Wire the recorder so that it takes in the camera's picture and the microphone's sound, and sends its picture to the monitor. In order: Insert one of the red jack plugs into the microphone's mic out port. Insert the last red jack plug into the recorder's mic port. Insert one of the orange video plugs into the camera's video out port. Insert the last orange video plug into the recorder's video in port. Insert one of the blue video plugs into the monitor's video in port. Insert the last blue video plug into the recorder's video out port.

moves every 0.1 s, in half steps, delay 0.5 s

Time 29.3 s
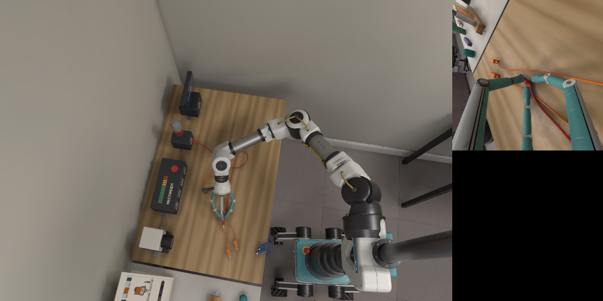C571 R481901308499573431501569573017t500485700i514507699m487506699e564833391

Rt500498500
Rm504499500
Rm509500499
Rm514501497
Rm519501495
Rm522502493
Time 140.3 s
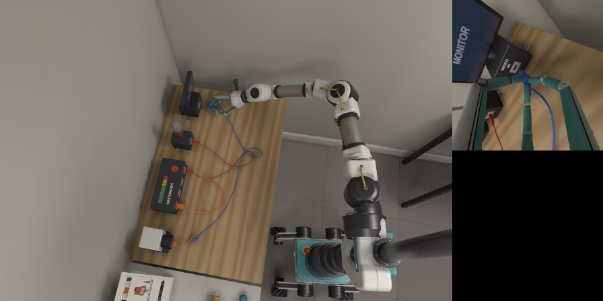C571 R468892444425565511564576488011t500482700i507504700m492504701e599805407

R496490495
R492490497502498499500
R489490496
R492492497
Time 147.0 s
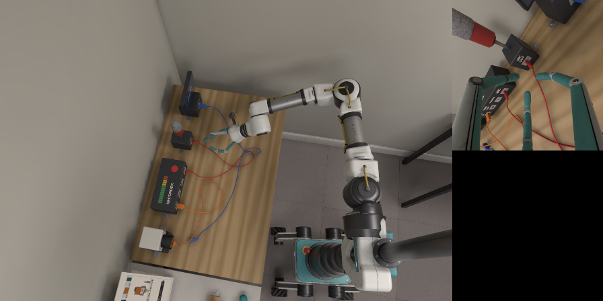C571 R467881385423564499564577500040t500474700i523513699m477513700e602802408

R491498348501488502500e404504476
R490498346501488502500e398506470
R491498348501488502500e393506461
R491498348500488503500e391508452
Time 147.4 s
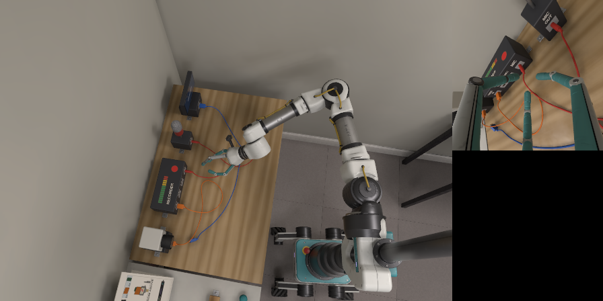C571 R465881357423563492563578505040t500474700i523513699m477513700e589801406

R491500348500486503500e393512445
R488500348500486503500e393516437
R485504353500488500500e395522427
R475524375500490500500e408526429
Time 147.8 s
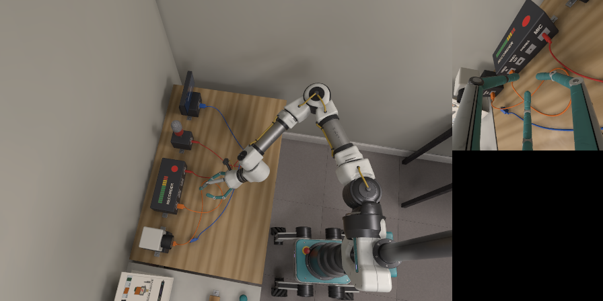C571 R463881329423562487561578510040t500474700i523513699m477513700e569801400

R465542403e425534433
R466546440500496503500e451534450
R472536469
R485520489
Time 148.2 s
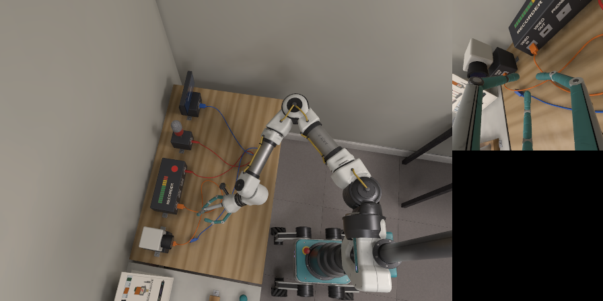C571 R460881301423561480559579515040t500474700i523513699m477513700e549804389

hold
hold
hold
hold
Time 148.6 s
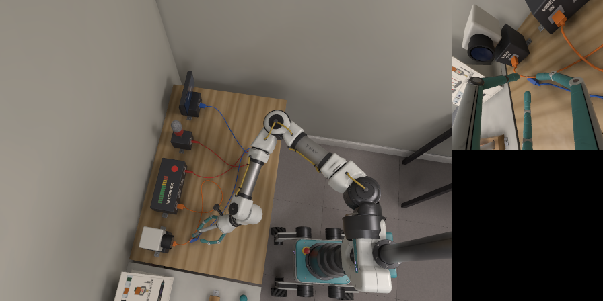C571 R454888285424561478559579517040t500474700i523513699m477513700e537809378

hold
hold
R503498500
hold
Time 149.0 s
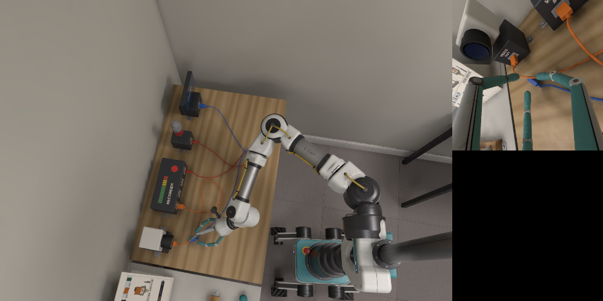C571 R453890284424561477558580517040t500474700i523513699m477513700e537810378

hold
R502496499
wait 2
R499502490488502495500
R495508483476508491500
R487514482468514488500
R482514486468522488500
R482512492468526488500
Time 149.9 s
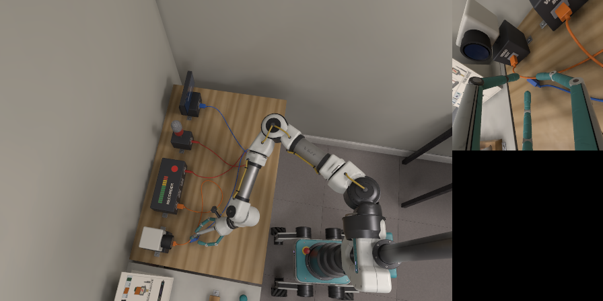C571 R453890285424561477558580517040t500474700i523513699m477513700e537810378

R489510494469524490500e504524499
R495504494478516493500
R499498490489508496500
R502496485
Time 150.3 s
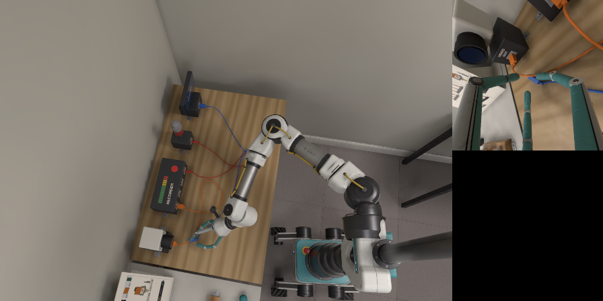C571 R451892282426561473564577499040t500474700i523513699m477513700e538814378

R504496483
R506496479
R507496478
R509496476
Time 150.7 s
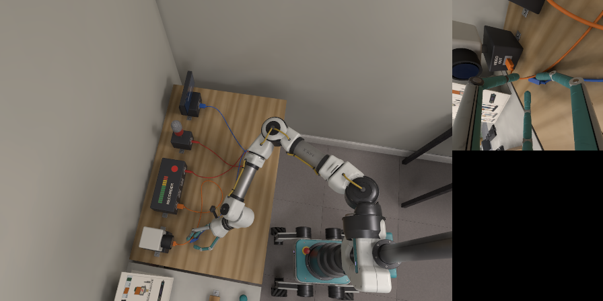C571 R449894281426561473567572481040t500474700i523513699m477513700e538818377

R507500475
R506504476
R504506478
R502504485504498502500
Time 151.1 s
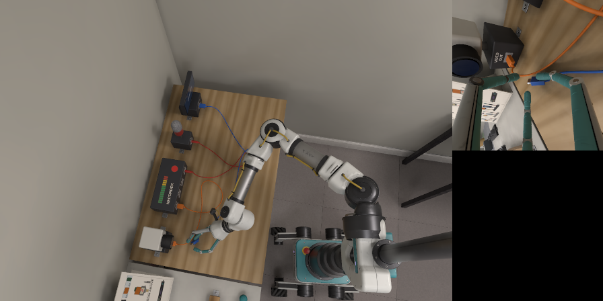C571 R450894278426561473567572481040t500474700i523513699m477513700e536819375

R505500490508494503500
R513490499515488505500e498480504
R521480508521482508500e503468513
R527478519528476510500e510464520
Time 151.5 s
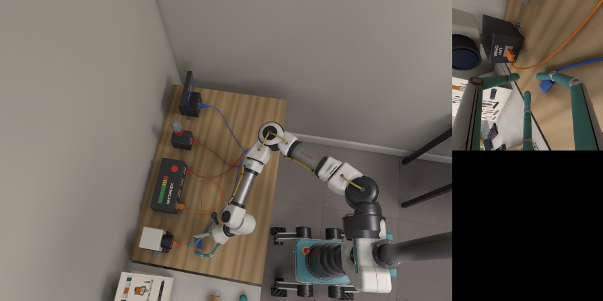C571 R450894274426561473567572481040t500474700i523513699m477513700e535820373

R532486528532474512500e517464528
R535494533532474512500e521468530
R533496532528478510500
R523498523519484507500
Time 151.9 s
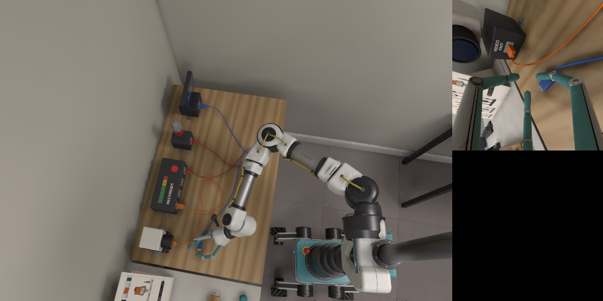C571 R452893274426561473565575491040t500474700i523513699m477513700e534818372

hold
hold
hold
R502496499503496497500t500503500i498499501m503499500
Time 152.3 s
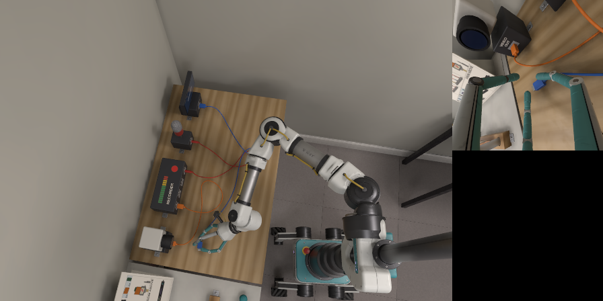C571 R458892279425561473559579515040t500474700i523513699m477513700e537812377

R500496500505492493500t500506500i496498501m505498500
R497494500506484489500i496498500m505497500
R496496501511476485500t500505500i495497500m505497500
R494494505514472482500t500504498i494497498m505497498
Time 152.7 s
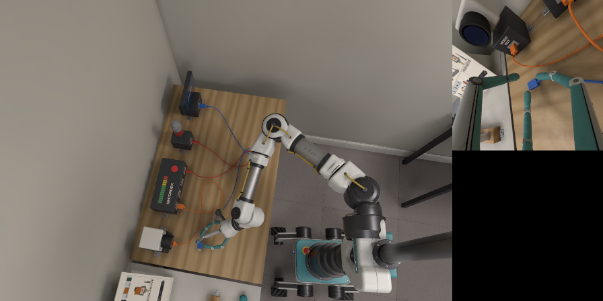C571 R459892281426561473557579521040t500474700i523513699m477513700e538811378

R493492504513468481500t500515495i481489493m518490493e487418488
R493492504511468482500t500502499i497499499m502499499e487416485
R491492505510466484500t500507498i490494497m510494497e491438487
R491494505508466485500t500492503i509505504m491505504e498472494
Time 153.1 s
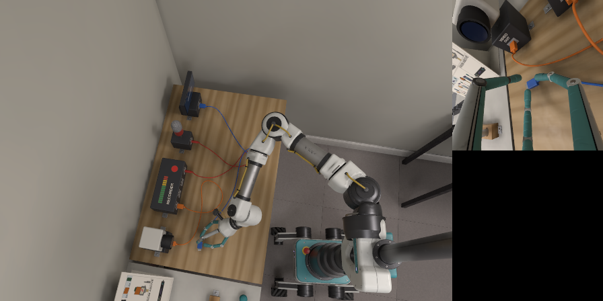C571 R459892281432567469560575529029t500480700i519511700m482510700e537806379

R490494506505464488500
R491496505503462492500
R494500505499460496500
R495500504496460498500
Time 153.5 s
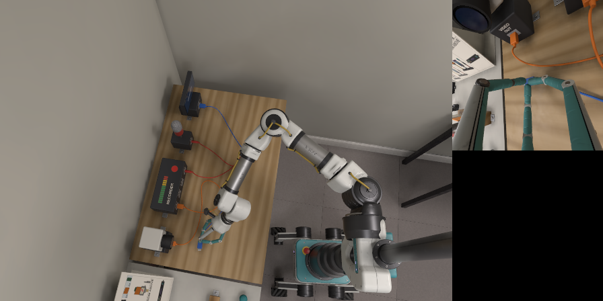C571 R458892282447576463560565547009t500487697i509505697m491505697e535792376

R497502505493460501500
R495502504488460505500
R497504505485462508500
R497504505484464509500
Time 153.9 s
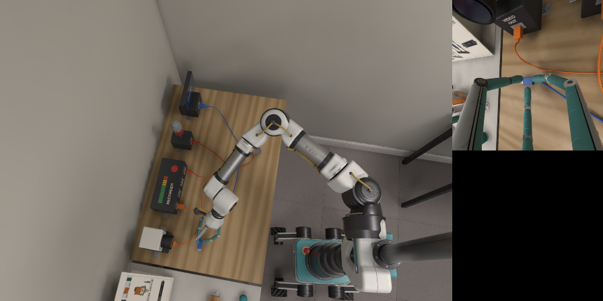C571 R457892283461580455552560561022t500482699i515509699m485509699e536795377

R497506505484464509500
R496508501484466509500
R494510500485470508500
R496516495490478506500
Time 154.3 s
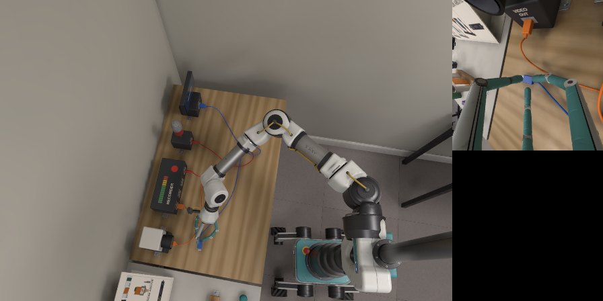C571 R457893283473577442535564568022t500482699i515509699m485509699e540809381

R499522493
R502526490
R502524490
R501522492500500500500
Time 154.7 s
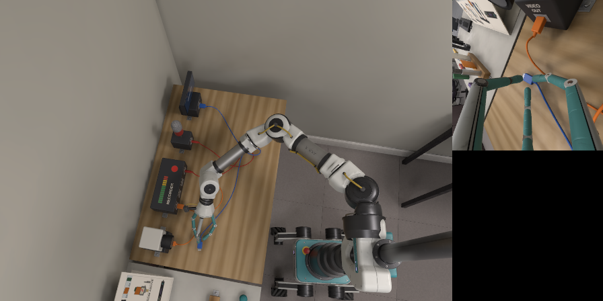C571 R456894283483569430518572567022t500482699i515509699m485509699e542820380

R502518493
R502510496
hold
hold
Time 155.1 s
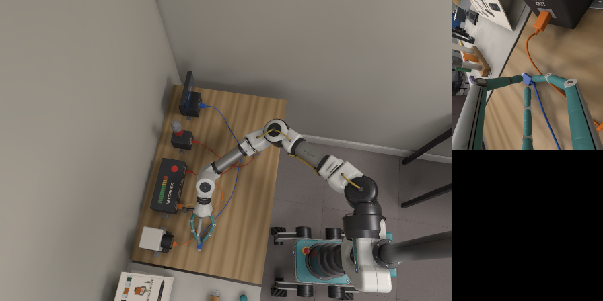C571 R456898282486567428513574566022t500482699i515509699m485509699e541825378

Ri487494499m513494499
Ri486495499
hold
Rm507498499
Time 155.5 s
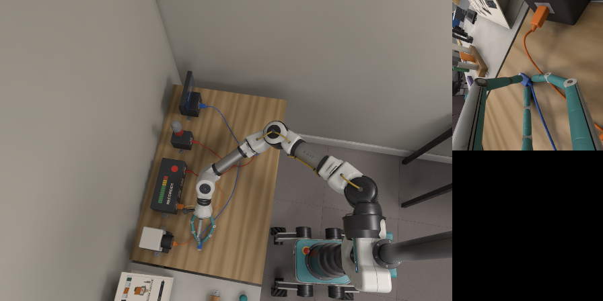C571 R456901282486567427513574566021t500482699i515507699m485507699e541826377

Rm507499499
hold
hold
Ri493499498
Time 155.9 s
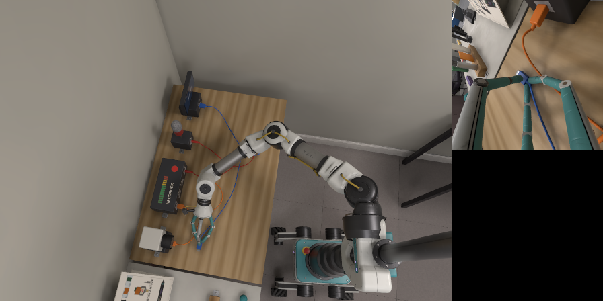C571 R456901282486567427513574566010t500482699i507503700m492503700e541826377

hold
hold
R500484497
R502468499
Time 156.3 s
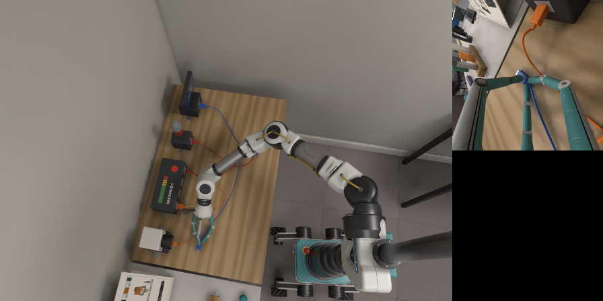C571 R456901282486567427513574566010t500482699i508503700m493503700e541826377

R500442503e501470513
R501428510e502460517
R499432514
R499450514
R501472507
R500486503
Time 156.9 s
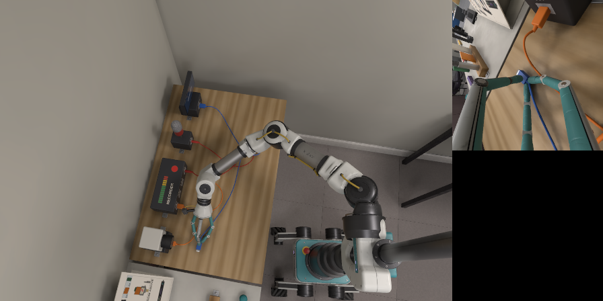C571 R456898282486567427513574566010t500482699i507503700m492503700e541824378

hold
hold
hold
R504498505500506500500
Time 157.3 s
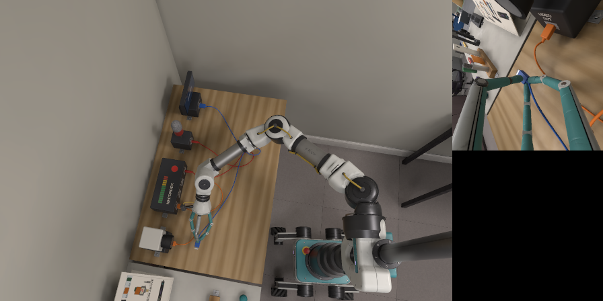C571 R455888284486568428513574566010t500482699i507503700m492503700e542818380

R506498513500514500500
R511498528500530497500
R513498539499544496500
R514498549500556494500
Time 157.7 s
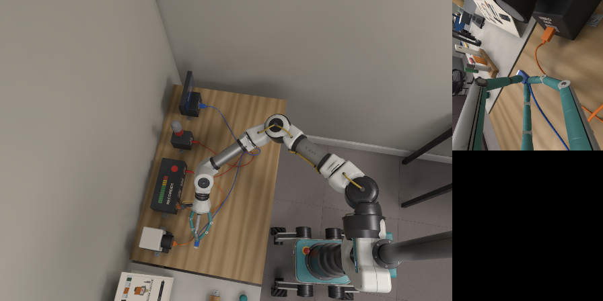C571 R455887285486567427513574566010t500482699i507503700m492503700e542818380

R516500555500560494500
R515498556500564494500
R515498553499564493500e528426526
R514496546498558494500
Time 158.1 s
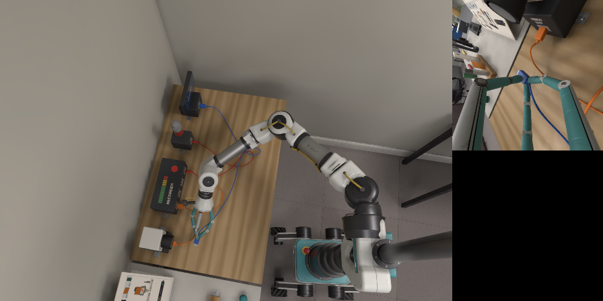C571 R456887289476568431525574563010t500482699i508503700m492503700e547816386

R513496539498548494500e504426505
R512500535500544494500e505452503
R512500535500546494500e510484505
R509500540500552494500e518510511
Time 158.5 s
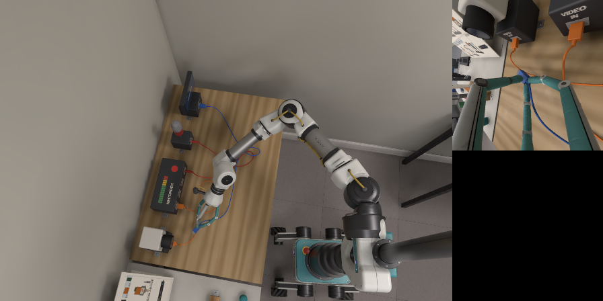C571 R457888301453569445549572548010t500482699i507503700m492503700e556806393

R508500549500558494500
R504498553500562494500
R498498555500566494500
R488500556500566494500
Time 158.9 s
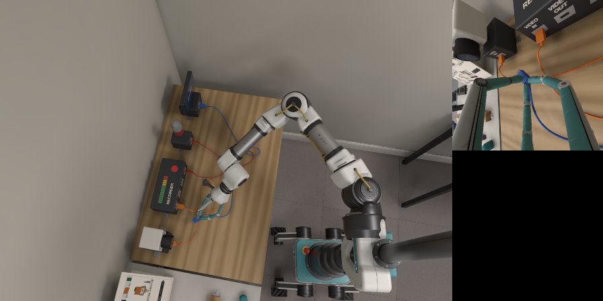C571 R458888309441570459563571531010t500482699i507503700m492503700e557796394

R471504552500558494500e466510479
R452510545500546497500e456506472
R443514532500530497500
R448512519
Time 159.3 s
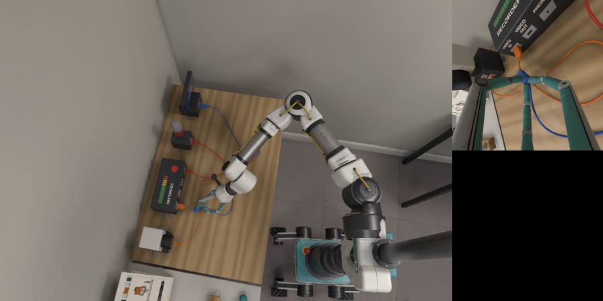C571 R458888320433572482572569505010t500482699i507503700m493503700e559800395

R465508509
R481500503
hold
hold
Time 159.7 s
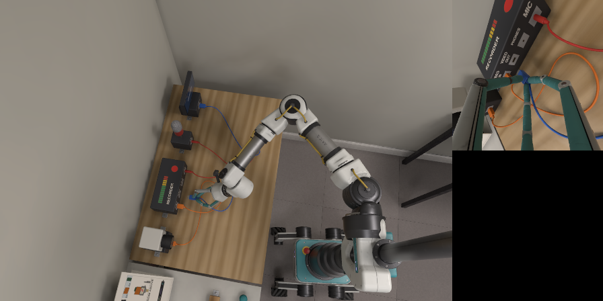C571 R450890330433574503572567483010t500482699i507503700m493503700e552801391

hold
R503498497
hold
R500500497501500502500
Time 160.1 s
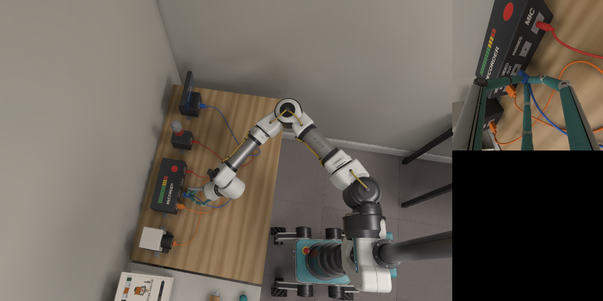C571 R446892332433574504572566481010t500482699i507503700m493503700e549802389

R497502497504500505500
R496502495502500506500
R496502498
R494500500501500502500
R493496501
R492494499
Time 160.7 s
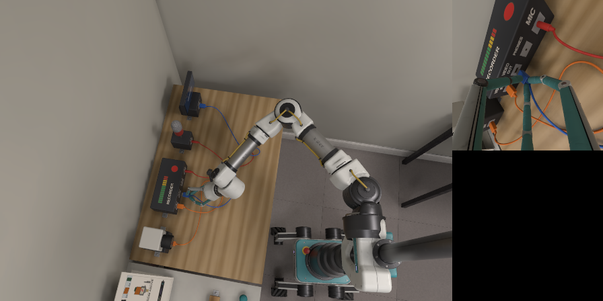C571 R445892331432574505572567482010t500482699i507503700m493503700e549803389

R490492501
R489492502
R487492501
R487492501i493496498m506496498
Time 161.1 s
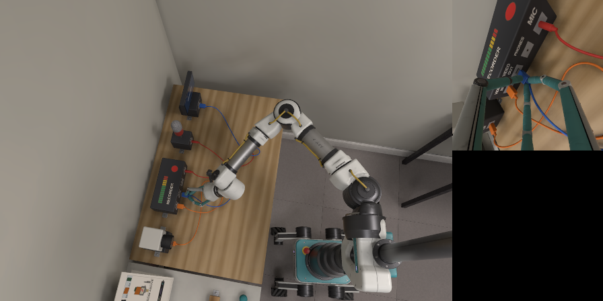C571 R444893332431572505571568482010t500482699i507503700m493503700e548803388

Ri493494497m506494497
hold
Ri494493497
Rm506494498
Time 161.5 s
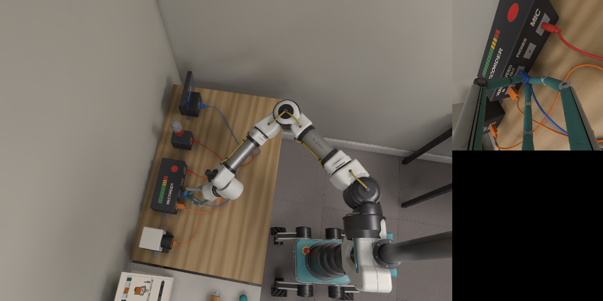C571 R443892332432573505571568483012t500482699i508506700m493506701e548803388

hold
R490494501
R486494502
R481492503
